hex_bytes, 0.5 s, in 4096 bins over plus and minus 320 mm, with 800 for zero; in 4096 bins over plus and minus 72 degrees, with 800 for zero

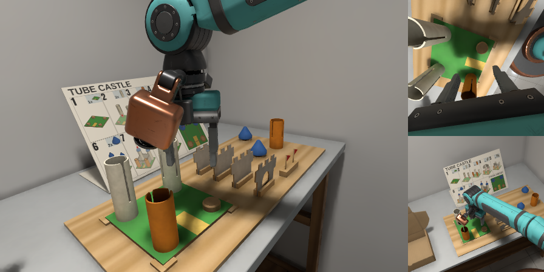R -35 174 392, -1 100 -1, 99 0 -16, 70. Camera 313, -2 32 95, 100 7 0

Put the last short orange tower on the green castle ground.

B119A57FF8078017B45D4
